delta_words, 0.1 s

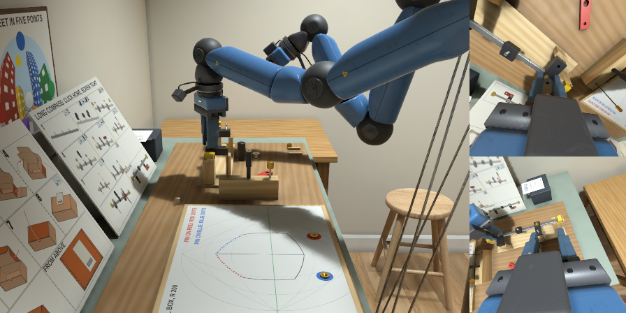R 50 238 1390, -75 65 10, 14 0 99, 40. L -66 361 1188, 0 100 0, 43 0 -90, 21. Base. Camera 475, 0 32 95, 100 1 0

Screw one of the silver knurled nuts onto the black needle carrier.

R right 0 L up 1 cw 29 close 21 B500500500
